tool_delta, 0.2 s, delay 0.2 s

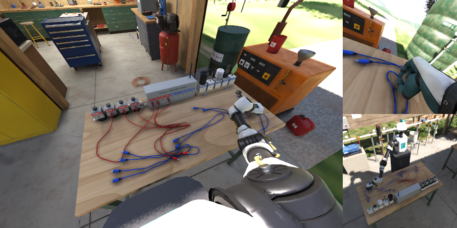R 567 620 559, 28 93 24, 95 -30 9, 0, tips 18 39 107, 19 52 108, 7 45 63, -11 43 56, -22 41 51. Base. Head -22 48. Camera 635, 0 75 66, 100 0 0

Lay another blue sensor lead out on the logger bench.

R498504506502504499501t501508496i501493496m500500500r500500500l500500500 B500500500
